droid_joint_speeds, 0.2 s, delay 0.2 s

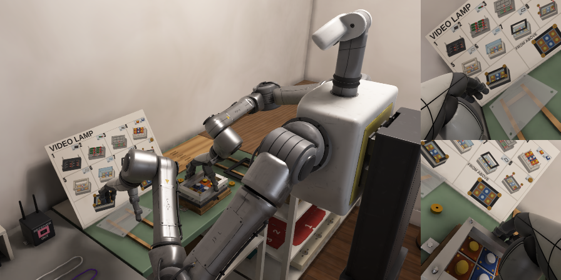R joints 69 28 -77 111 -146 93 -85, 509 26 63, 1 -1 -100, 100 0 1, 104, tips 8 -13 131, 25 116 133, 7 115 133, -11 115 131. L joints 10 44 -11 132 30 -91 37, 542 350 122, 0 0 -100, -100 0 0, 104, tips 8 20 127, 25 -123 129, 7 -122 130, -12 -123 125. Torso joints 797. Base. Camera -246 914 830, 56 -70 -45, -78 -63 1

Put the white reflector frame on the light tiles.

[-0.03, -0.01, -0.03, -0.03, -0.04, -0.03, 0.01, 0.06, 0.000, 0.000, 0.000, 0.000, 0.000, 0.000, 0.000, 0.000, 0.000, 0.000, 0.000, 0.000, 0.00, 0.00, 0.00, 0.00, 0.00, 0.00, 0.00, 0.00, 0.000, 0.000, 0.000, 0.000, 0.000, 0.000, 0.000, 0.000, 0.000, 0.000, 0.000, 0.000, 0.000, 0.000, 0.000, 0.00]
